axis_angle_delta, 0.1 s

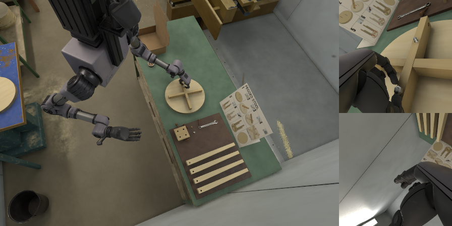R 310 -284 1374, 53 17 83, 81 18 -56, 96, tips 15 -12 123, 26 105 124, 5 106 125, -16 106 122, -40 102 103. L 398 394 931, -1 -1 -100, -100 10 1, 8, tips 15 -30 108, 22 -63 109, 5 -44 69, -11 -40 62, -27 -39 55. Base. Camera 591 -510 2409, -12 38 -92, 91 42 5

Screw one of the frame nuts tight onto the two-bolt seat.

right position: 0.0 0.0 0.0; thumb: 0.0 0.0 0.0; ring: 0.0 0.0 0.0
left position: -0.1 0.0 0.0; rotation: 0.04 -0.01 1.00 23.0; gripper: 0.8; thumb: 0.0 0.1 0.0; index: 0.0 0.0 0.0; middle: 0.0 0.0 0.4; ring: 0.0 0.0 0.4; little: 0.0 0.1 0.4
base: 0.0 0.0 0.0
